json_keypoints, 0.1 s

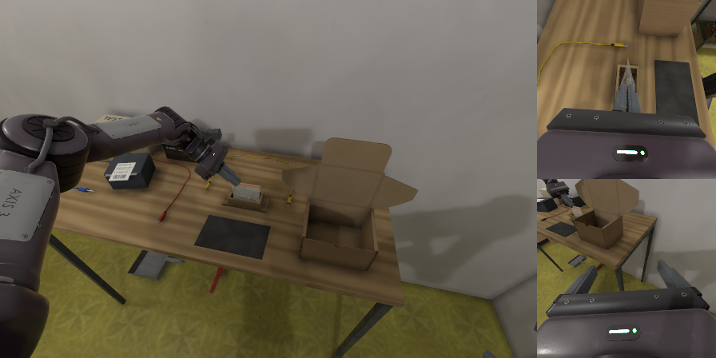R 318 -363 143, 79 48 -38, 54 -84 5, 110. L 634 237 86, 0 -71 -71, -100 1 0, 2. Base. Head 13 44. Camera 135 18 616, 70 16 -70, 22 -97 0
{"right": {"points": [223.3, -421.2, 189.5, 282.4, -308.4, 140.3, 352.8, -417.5, 146.6]}, "left": {"points": [634.8, 322.3, 171.0, 623.5, 237.4, 86.3, 645.0, 237.2, 86.3]}, "base": [0.0, 0.0, 0.000], "head": [0.225, 0.769]}

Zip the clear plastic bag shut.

{"right": {"points": [223.2, -421.2, 189.6, 282.3, -308.5, 140.2, 352.7, -417.6, 146.6]}, "left": {"points": [634.2, 321.5, 171.1, 614.9, 236.6, 86.4, 652.5, 236.3, 86.5]}, "base": [0.0, -0.1, 0.000]}
